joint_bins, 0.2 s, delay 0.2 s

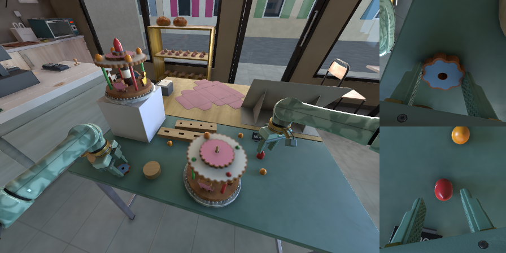R joints 92 49 -97 80 115 -92 44, 556 -336 65, 0 0 -100, -26 97 0, 48. L joints 41 45 -33 95 102 -113 -22, 491 291 17, 2 -24 -97, 100 6 1, 53. Torso joints 293. Base. Head 0 41. Camera 168 0 537, 75 0 -66, 0 -100 0

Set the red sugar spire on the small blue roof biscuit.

125 126 128 124 126 130 126 112 131 129 127 129 132 126 131 117 128 128 128 128 128 128
